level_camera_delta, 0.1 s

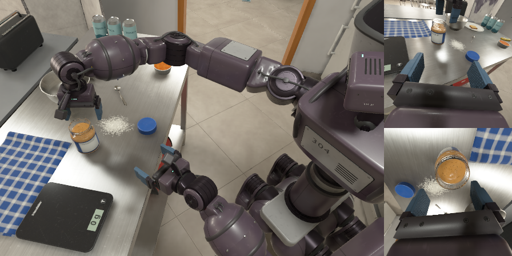R -319 606 571, -2 100 -3, -100 -2 -9, 88. L -84 623 408, -78 13 62, 62 0 78, 94. Camera 741, 4 76 65, 100 -5 0

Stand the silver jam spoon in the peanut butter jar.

R522516548517487506500 L500500500500500500500
